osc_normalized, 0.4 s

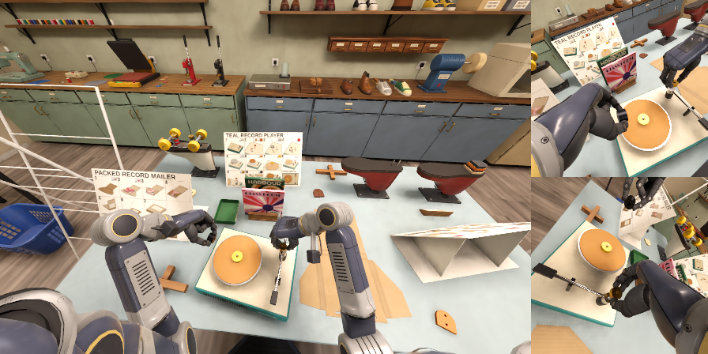R 393 -30 161, -2 -1 -100, 28 96 -1, 18, tips 15 29 124, 24 63 126, 6 62 126, -10 43 56, -22 42 51. L 364 194 238, -10 -41 -91, -97 23 1, 9, tips 15 -31 124, 15 -65 125, 7 -45 63, -10 -43 55, -22 -42 50. Base. Camera 115 8 737, 72 6 -69, 8 -100 0

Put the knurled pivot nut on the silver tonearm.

[0.004, -0.002, -0.014, 0.000, 0.000, 0.000, 0.92, 0.000, 0.000, 0.000, 0.000, 0.000, 0.000, 0.000, 0.000, 0.000, 0.000, 0.000, 0.000, 0.000, 0.000, 0.000, 0.000, 0.000, 0.000, 0.000, 0.000, 0.000, 1.00, 0.000, 0.000, 0.000, 0.000, 0.000, 0.000, 0.000, 0.000, 0.000, 0.000, 0.000, 0.000, 0.000, 0.000, 0.000, 0.000, 0.000, 0.000]
